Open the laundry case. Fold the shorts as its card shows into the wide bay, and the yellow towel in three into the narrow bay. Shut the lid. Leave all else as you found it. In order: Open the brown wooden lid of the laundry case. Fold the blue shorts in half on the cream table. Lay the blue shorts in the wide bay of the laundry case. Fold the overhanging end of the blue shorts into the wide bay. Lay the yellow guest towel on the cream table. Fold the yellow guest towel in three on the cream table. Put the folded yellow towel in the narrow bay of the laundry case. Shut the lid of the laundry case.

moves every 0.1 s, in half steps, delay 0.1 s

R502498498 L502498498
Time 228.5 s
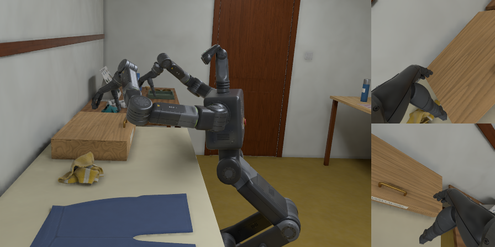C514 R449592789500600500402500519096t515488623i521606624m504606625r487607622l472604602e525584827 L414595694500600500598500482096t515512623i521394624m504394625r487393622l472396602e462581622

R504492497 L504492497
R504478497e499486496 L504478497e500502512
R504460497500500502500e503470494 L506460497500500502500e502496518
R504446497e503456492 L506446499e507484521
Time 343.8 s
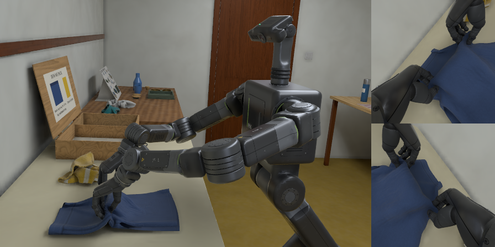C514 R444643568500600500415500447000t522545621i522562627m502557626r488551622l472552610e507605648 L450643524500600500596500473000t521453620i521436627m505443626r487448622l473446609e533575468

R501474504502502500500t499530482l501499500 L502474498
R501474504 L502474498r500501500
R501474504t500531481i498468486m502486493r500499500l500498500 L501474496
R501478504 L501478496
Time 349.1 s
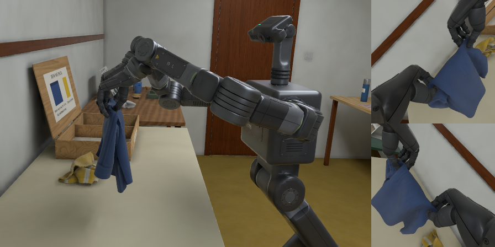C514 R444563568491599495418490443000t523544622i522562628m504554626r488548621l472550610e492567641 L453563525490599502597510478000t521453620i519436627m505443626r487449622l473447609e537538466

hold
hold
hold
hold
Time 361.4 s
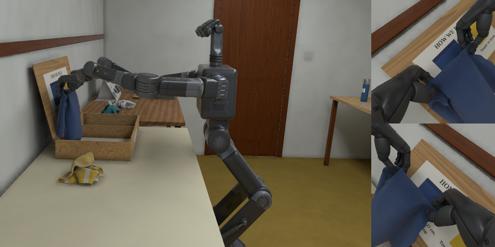C514 R358584740463591480420458458000t524546622i521562628m501551625r488547621l472549610e458580797 L361584696460591514585542469000t521452620i519436627m505443626r487449622l473447609e468558641

R494520501m503488494 L494520501
R500504500
hold
hold
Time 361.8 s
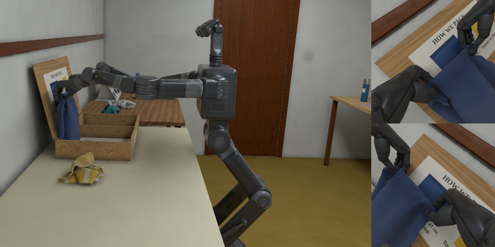C514 R356588740461590480421456457000t528545622i522561628m509551626r488547621l472549610e458582796 L359588696459590515585544470000t521452620i519436627m505443626r487449622l473447609e467560641

hold
hold
hold
hold
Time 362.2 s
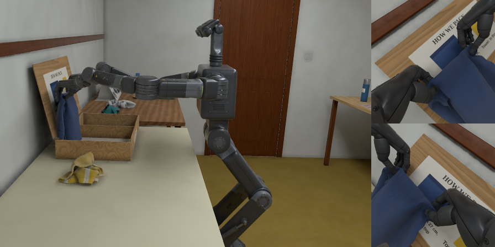C514 R356588740461590480421456458000t528545622i522561628m508551626r488547621l472549610e458581796 L359588696459590515585544470000t521452620i519436627m505443626r487449622l473447609e467560641

hold
hold
R504496499
hold
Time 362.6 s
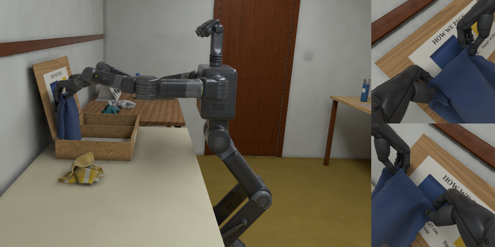C514 R356588740461590480421456457000t528545622i522561628m508551626r488547621l472549610e458581796 L359588696459590515585544470000t521452620i519436627m505443626r487449622l473447609e467560641

hold
hold
hold
hold
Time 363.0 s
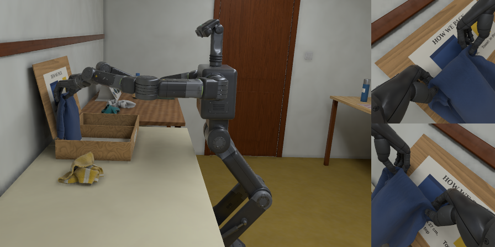C514 R356588739461590480421456457000t528545622i522561628m508551626r488547621l472549610e458581796 L359588696459590515585544470000t521452620i519436627m505443626r487449622l473447609e467560641

hold
hold
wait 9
R504498501 L506498499
R514502500500500498500 L514502500500500498500
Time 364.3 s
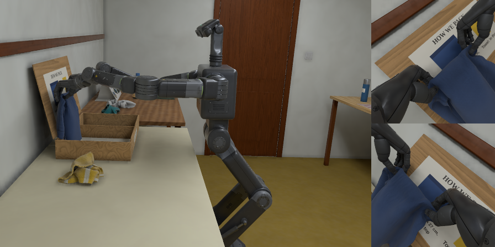C514 R356588739461590480421456457000t528545622i522561628m508551626r488547621l472549610e458582796 L359588696459590515585544470000t521452620i519436627m505443626r487449622l473447609e467560641

R524508501501500496500 L524508501497502494500
R530510500503500494500 L530510500497502494500
R530510500503500494500e506506513 L532510500497500494500
R530512500503500494500e506504515 L532512500499500494500
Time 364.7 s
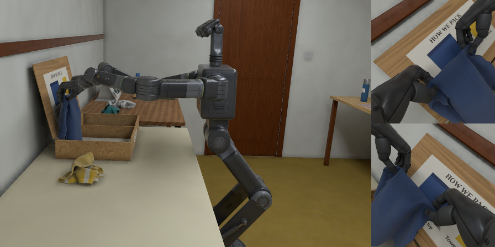C514 R361590739465592481419460457000t528545622i522561628m508551625r488547621l472549610e459584799 L364591696462592513586540469000t521452620i519436627m505443626r487449622l473447609e469560638

R530514500503500494500 L531514504499500492500
R529514502503500494500 L529514502497500492500
R529514502503500494500 L529512504497500494500
R529512502503500494500 L529512502497500494500
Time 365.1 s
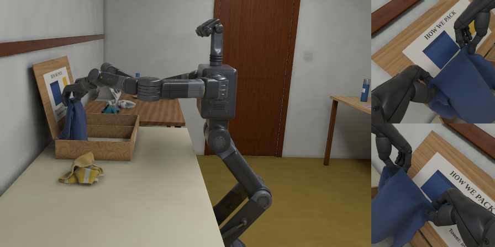C514 R367594740469594483418465456000t528545622i522561628m508551625r488547621l472549610e461586802 L370594696467594512588535468000t521452620i519436627m505443626r487449622l473447609e471560635

R531514502503500494500 L529514502497500492500
R529514502503500494500 L529514502497500492500
R529516502503500494500 L529514502497500494500
R526516500503500494500 L527516502499500494500
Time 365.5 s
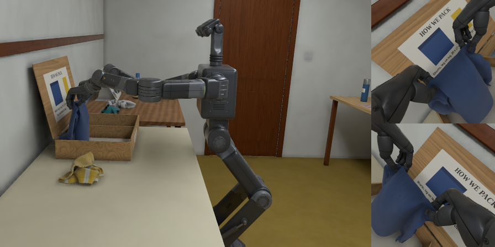C514 R372598740473595486416470455000t528545622i522560628m508551625r488547621l472549610e462588805 L376598697471595510589530467000t521452620i519436627m505443626r487449622l473447609e472561632

R526518500503500494500 L527518502499500492500
R525516503503500494500 L527518502497500492500
R525516503503500494500 L527516502497500494500
R525518503503500494500 L527518502497500494500
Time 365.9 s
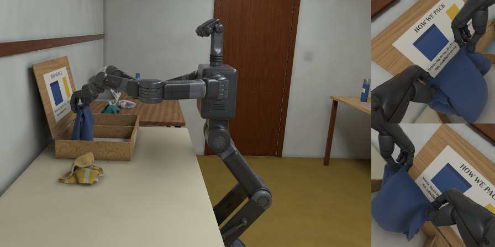C514 R377602741478597488415474454000t528545622i522560628m508551625r488547621l472549610e463590807 L381602697476597509591526467000t521452620i519436627m505443626r487449622l473447609e473562631

R526518500503500494500 L525518503497500492500
R524518501503500494500 L524518501497500492500
R524518501503500494500 L525516503497500494500
R525518503503500494500 L525518503497500494500
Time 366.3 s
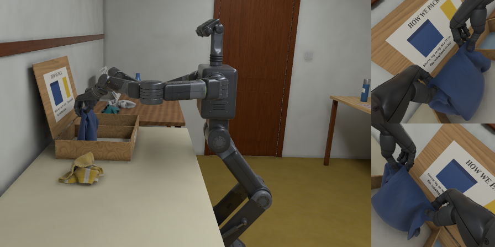C514 R382606741482598490414480454000t528544622i521560628m508550625r488547621l472549610e465592808 L386606697481598507592520466000t521452620i519436627m505443626r487449622l473447609e473563630

R525518503503500494500t494535479 L525518503497500492500e502498498
R525518503503500494500 L527518502499500492500e503498496
R525518503503500494500 L525516503499500494500
R526518500503500494500 L525518503497500494500
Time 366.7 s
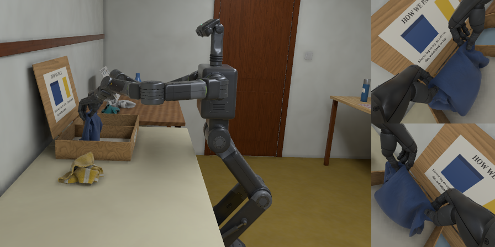C514 R387611741486599492413484453000t528544622i521559627m508550625r488547621l472549610e466594809 L391611698485599506593516466000t521452620i519436627m505443626r487449622l473447609e474563628

R526518500503500494500 L524518501497500492500
R524516501503500494500 L526518500497500492500
R525518503503500494500 L527518502497500492500
R525520503503500494500 L527518502497500494500
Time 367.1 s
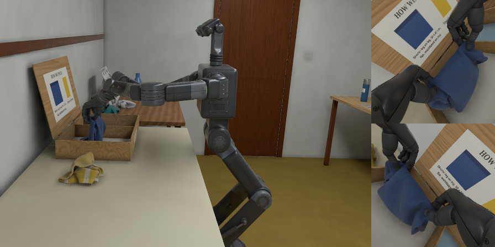C514 R392615741491599495412490453000t529544622i521559627m508549625r488547621l472549610e467596811 L396615698491599503593510466000t521452620i519436627m505443626r487449622l473447609e475564628

R523518503503500494500 L522516501497500494500
R516510502 L514510500
hold
hold
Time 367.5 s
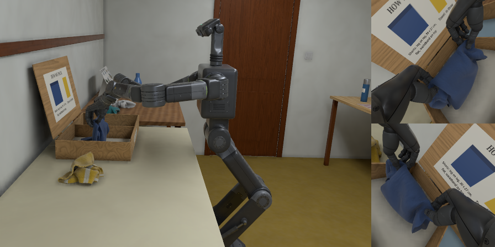C514 R396618742494600496412493453000t529544622i521559627m508549625r488547621l472549610e468597811 L399618698493600502594507466000t521452620i519436627m505443626r487449622l473447609e475565627

hold
hold
hold
R500496500
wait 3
R500470500 L502468502
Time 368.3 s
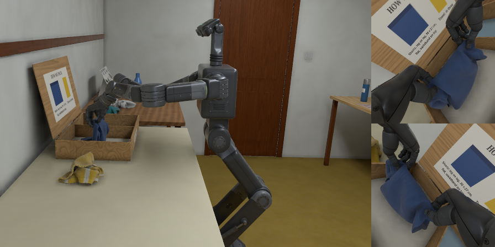C514 R395618742494600496412493453000t529544622i521559627m508549625r488547621l472549610e468597811 L398618698493600502594507466000t521452620i519436627m505443626r487449622l473447609e475565627

R500440500502502500500 L500440502
R500422500 L498422500e498460502
R502426502 L500426500500498498500e497462504
R500426502e479460495 L500424500e497462506
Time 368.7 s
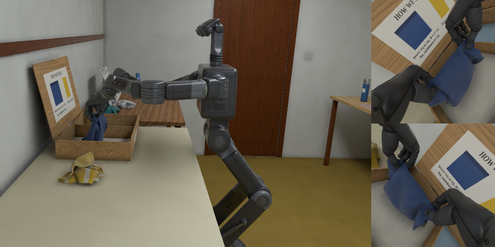C514 R395607741494600497412493453000t529544622i521559627m508549625r488547621l472549610e465591810 L398607698493600502594507466000t521452620i519436627m505443626r487449622l473447609e475558628

R500426502 L500426502e499466506
R502422500 L500422502
R508430501 L508430501
R516430502500500502500 L518430502500500502500
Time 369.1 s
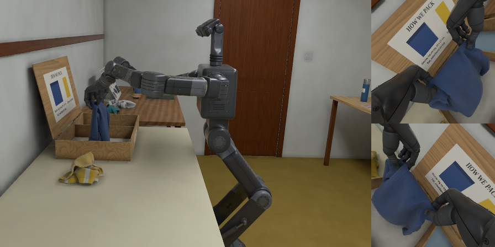C514 R395592742494600497412493453000t529544622i521559627m508549625r488547621l472549610e461583808 L398592699494600502594506467000t521452620i519436627m505443626r487449622l473447609e475552629

R527430502 L527430502
R533432502498500502500 L533432502500500502500
R533432504498500502500 L533430502501500504500e513466492
R533432504498500502500 L533432502e513468492
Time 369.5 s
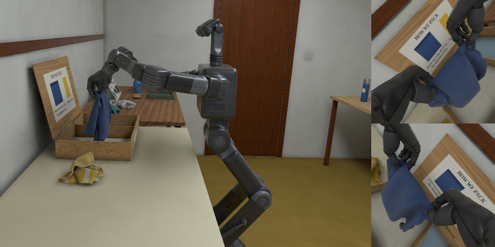C514 R400578742492600496412492453000t529544622i521559627m508549625r488547621l472549610e460577809 L403578699492600503594508467000t521452620i519436627m505443626r487449622l473447609e477545627

R535434503 L533434502502500502500e513466494
R541442503498500502500 L541442503502500502500e515474490
R551454503499500504500 L551454503501500504500e518478485
R561464504499500506500 L561462504501500506500
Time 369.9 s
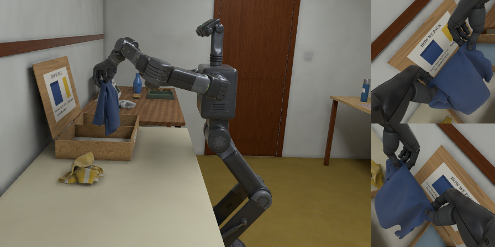C514 R407566742491599495412489453000t529544622i521559627m508549625r488547621l472549610e459571810 L410566699490599504594510467000t521452620i519436627m505443626r487449622l473447609e481540624

R563474504499500504500 L563472506503500504500
R543484504498500502500 L543484504502500502500
L516494502
L500498500500500500500
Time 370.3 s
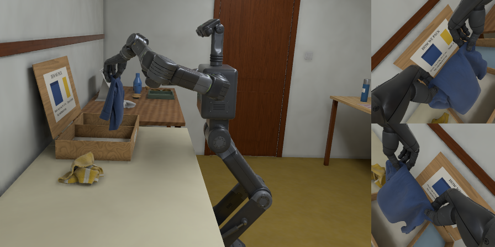C514 R417561743487599494413486453000t529544622i521559627m508549625r488547621l472549610e460571812 L420561700487599505593514467000t521452620i519436627m505443626r487449622l473447609e484538621

hold
hold
hold
hold
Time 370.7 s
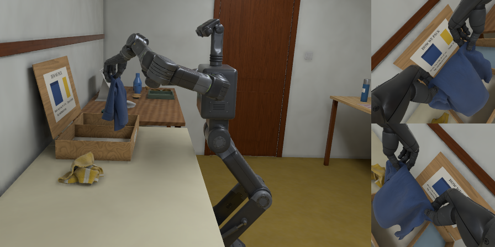C514 R416562743488599494413486453000t529544622i521559627m508549625r488547621l472549610e460571812 L419562700487599505593513467000t521452620i519436627m505443626r487449622l473447609e483538621

B496500500
B489500500
B480500501
L512492500 B472499501
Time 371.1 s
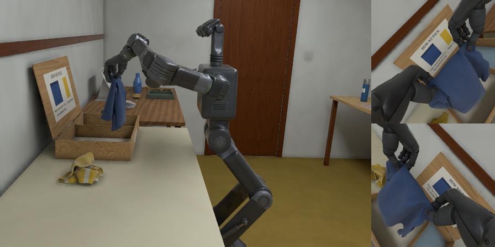C514 R418562743488599494413487453000t529544622i521559627m508549625r488547621l472549610e464571812 L421562700488599505593513467000t521452620i519436627m505443626r487449622l473447609e488538621

B464499501
B457499501
B450499501
B445499501
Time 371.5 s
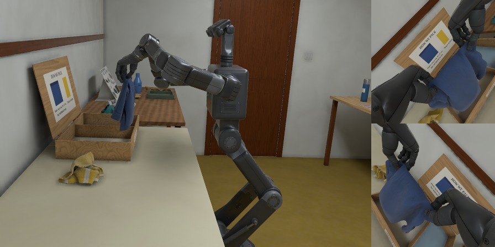C514 R436561744488599494413486453000t529544622i521559627m508549625r488547621l472549610e482571813 L439561701487599505593514467000t521452620i519436627m505443626r487449622l473447609e507538623

B440499501
B436498501
B433498501
B431498502
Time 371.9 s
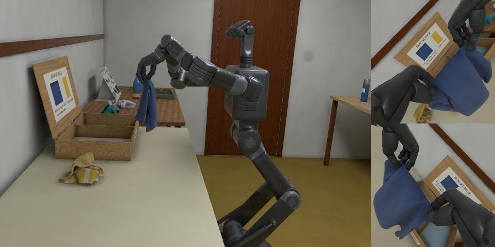C514 R462562746488599494413486453000t529544622i521559627m508549625r488547621l472549610e509571815 L466562703487599505594513467000t521452620i519436627m505443626r487449622l473447609e534538625

B430499502
B428498502
B430498501
B432498501
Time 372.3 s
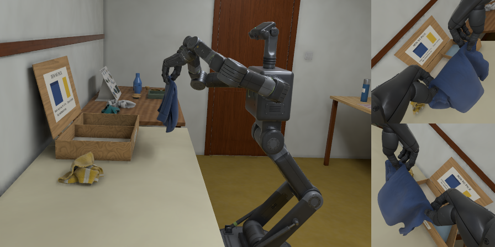C514 R492562748488599494413486452000t529544622i521559627m508549625r488547621l472549610e539571818 L496562705487599505594514468000t521452620i519436627m505443626r487449622l473447609e565538627

B435499501
B439499502
B444499502
B449498501
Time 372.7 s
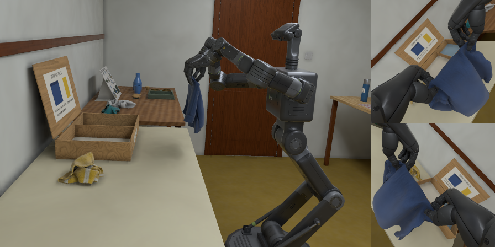C514 R520561750488599494413486452000t529544622i521559627m508549625r488547621l472549610e565571820 L524561707487599505594514468000t521452620i519436627m505443626r487449622l473447609e591538630

B456499501
B464499501
B471499501
B479499500
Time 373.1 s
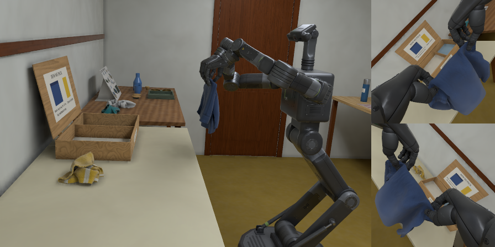C514 R538561752487599494414486452000t529544622i521559627m508549625r488547621l472549610e581571821 L542561709487599505594514468000t521452620i519436627m505443626r487449622l473447609e608538631

B488500500
hold
hold
hold
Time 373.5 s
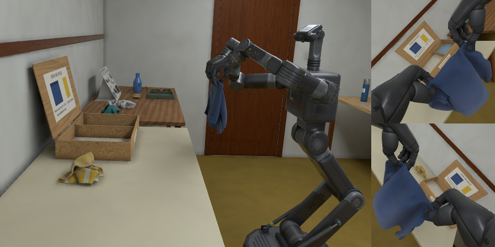C514 R542561752488599494414486452000t529544622i521559627m508549625r488547621l472549610e584571821 L546561709487599504594514468000t521452620i519436627m505443626r487449622l473447609e611538631

hold
hold
hold
hold
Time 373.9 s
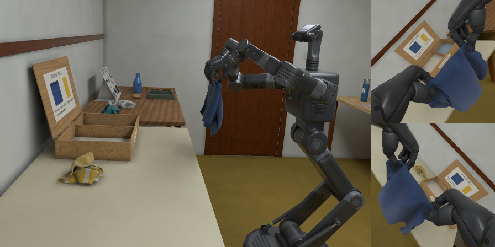C514 R542562752488599494414486452000t529544622i521559627m508549625r488547621l472549610e584571821 L546562709487599505594513468000t521452620i519436627m505443626r487449622l473447609e611538631

hold
hold
hold
hold
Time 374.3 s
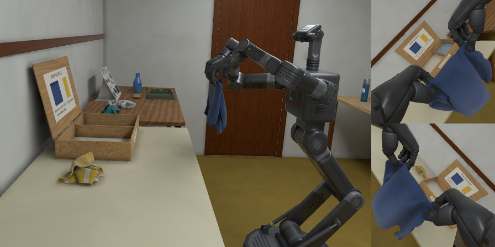C514 R542562752488599494414486452000t529544622i521559627m508549625r488547621l472549610e584571821 L546562709487599505594513468000t521452620i519436627m505443626r487449622l473447609e611538631

hold
R504496501
hold
hold
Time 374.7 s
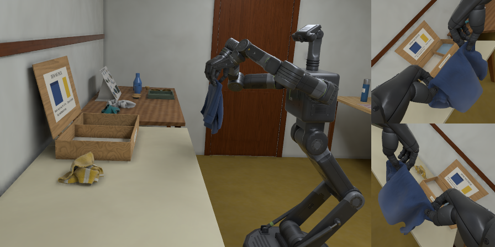C514 R542562752488599494414486452000t529544622i521559627m508549625r488547621l472549610e584571821 L546562709487599505594514468000t521452620i519436627m505443626r487449622l473447609e611538631

hold
hold
hold
hold
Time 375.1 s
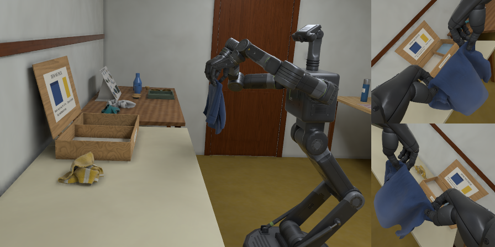C514 R542562752488599494414486452000t529544622i521559627m508549625r488547621l472549610e584571821 L546562709487599505594514468000t521452620i519436627m505443626r487449622l473447609e611538631

hold
hold
hold
hold
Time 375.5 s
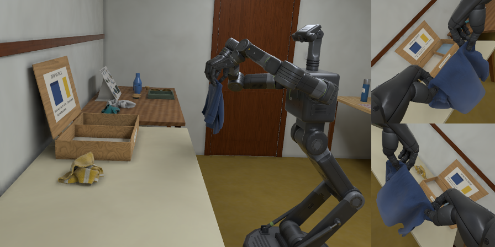C514 R542562752488599494414486452000t529544622i521559627m508549625r488547621l472549610e584571822 L546562709487599505594514468000t521452620i519436627m505443626r487449622l473447609e611538631

hold
hold
hold
hold
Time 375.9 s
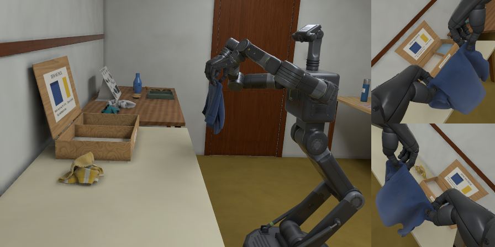C514 R542562752488599494414486452000t529544622i521559627m508549625r488547621l472549610e584571822 L546562709487599505594514468000t521452620i519436627m505443626r487449622l473447609e611538631

hold
hold
hold
hold
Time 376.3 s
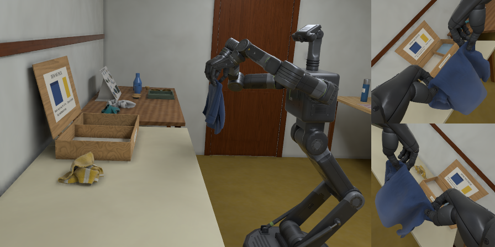C514 R542562752488599494414486452000t529544622i521559627m508549625r488547621l472549610e584571822 L546562709487599505594514468000t521452620i519436627m505443626r487449622l473447609e611538631

R506528501 L506526501
R508558501 L508558501
R510574503500502498500 L508576501500502498500
R510572503 L508572503500502498500
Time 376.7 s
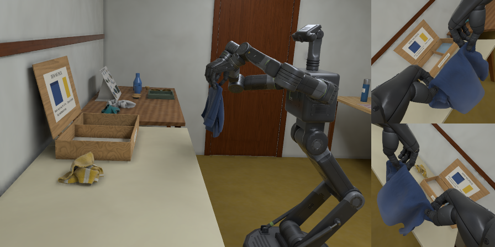C514 R543570752488599494414486452000t529544622i521559627m508549625r488547621l472549610e586578824 L547569709487599504594513468000t521452620i519436627m505443626r487449622l473447609e611543630

R510574503502502498500 L510574503
R511574505502500498500 L510572503500502498500e501528492
R510572503500500498500 L510574501
R510572503500502498500 L508572501498500498500
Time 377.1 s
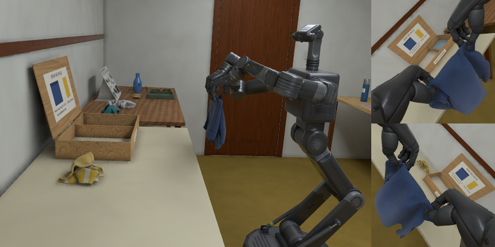C514 R544585753489599495413488452000t529544622i521559627m508549625r488547621l472549610e590588828 L548585709489599504594512467000t521452620i519436627m505443626r487449622l473447609e611550628

R510572503 L506572501498500498500
R508572503502500498500 L506572501
R506572501 L506572501
R504574501502500498500 L504574499500500498500e498532500
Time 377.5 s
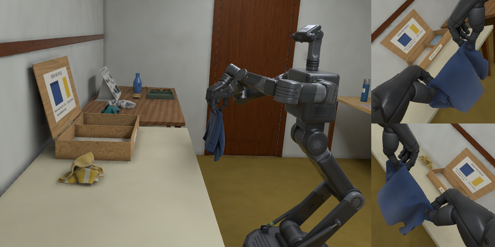C514 R546601753491599495412490453000t529544622i521559627m508549625r488547621l472549610e596597831 L549601710490599503594510466000t521452620i519436627m505443626r487449622l473447609e611558627

R502572500 L502572500
R500574500500502498500 L502572500500500498500
R502574500 L502574500
R502572502500500498500 L502574500500500498500
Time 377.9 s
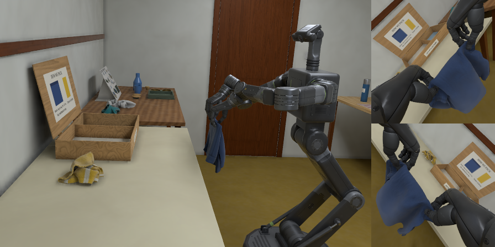C514 R546617753492600496412491453000t529544622i521559627m508549625r488547621l472549610e601604832 L549617709492600503594509466000t521452620i519436627m505443626r487449622l473447609e610565628

R502572502 L502572502e497532506
R502574502502500498500 L502572500498500498500
R502574502 L502572500
R502568500e521518503 L502568500
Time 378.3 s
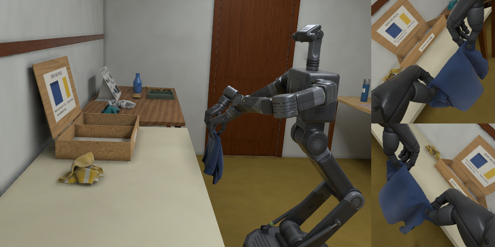C514 R546633753494600496412493453000t529544622i521559627m508549625r488547621l472549610e607610833 L549632709493600502594507466000t521452620i519436627m505443626r487449622l473447609e610573630

R502542500 L502544500
hold
R502498502
hold
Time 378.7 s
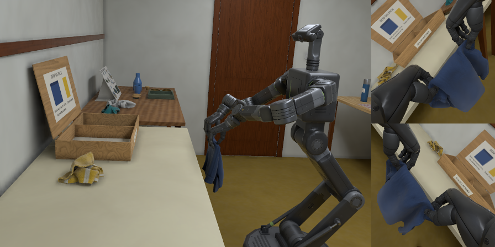C514 R546640753494600497412493453000t529544622i521559627m508549625r488547621l472549610e608611834 L549641710493600502594507466000t521452620i519436627m505443626r487449622l473447609e610576630

hold
hold
hold
L500496500
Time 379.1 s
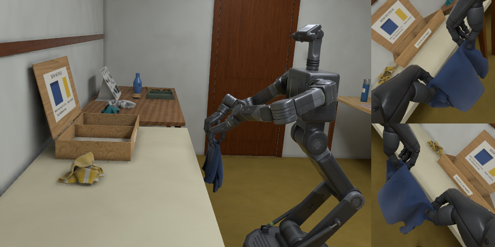C514 R546640753494600497412493453000t529544622i521559627m508549625r488547621l472549610e608611834 L549640710493600502594507466000t521452620i519436627m505443626r487449622l473447609e610576630

hold
hold
hold
hold
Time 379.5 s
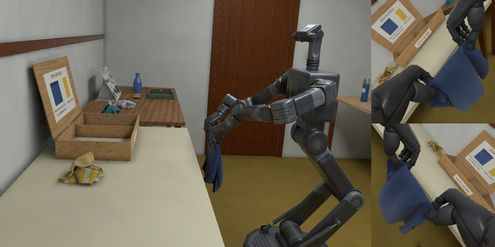C514 R546640753494600496412493453000t529544622i521559627m508549625r488547621l472549610e608611834 L549640710493600502594507466000t521452620i519436627m505443626r487449622l473447609e610576630

hold
B507500500
B520500500
B532500500
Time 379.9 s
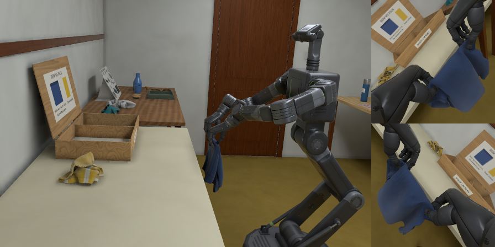C514 R545640753493600496412492453000t529544622i521559627m508549625r488547621l472549610e605611833 L548640709493600502594508466000t521452620i519436627m505443626r487449622l473447609e606576630

B538500500
B535500500
B524500500
L510492499500500500500
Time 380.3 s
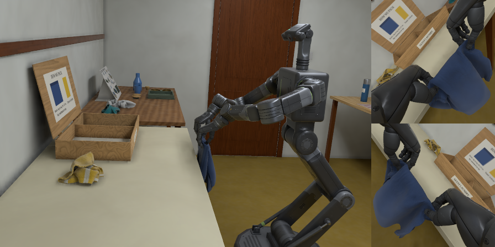C514 R528641751494600497412493453000t529544622i521559627m508549625r488547621l472549610e591611832 L531641708494600502594507466000t521452620i519436627m505443626r487449622l473447609e592576629

hold
hold
hold
hold
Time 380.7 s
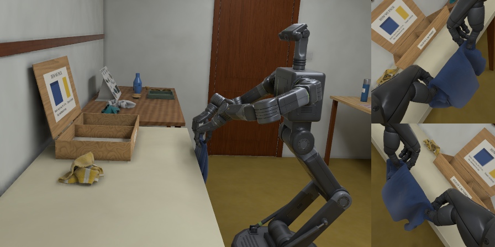C514 R530640752493600496412492453000t529544622i521559627m508549625r488547621l472549610e591611833 L533639708493600502594507466000t521452620i519436627m505443626r487449622l473447609e593576629

hold
hold
hold
hold
